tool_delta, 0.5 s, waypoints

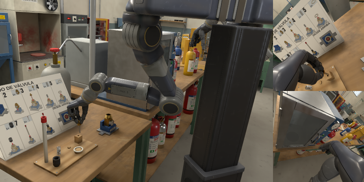R 367 142 1316, 0 100 0, -36 0 93, 96, tips 15 -12 123, 21 106 124, 4 106 125, -13 107 122, -28 104 102. L -226 476 929, 0 100 0, 89 0 -45, 1, tips 15 -39 124, 24 -53 125, 7 -57 125, -10 -41 61, -22 -40 55. Base. Camera 596, 2 32 95, 100 -8 0

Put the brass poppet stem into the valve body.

R498500501 L602523452500500435499t500494498i499502500m500505498r500499498l500500498
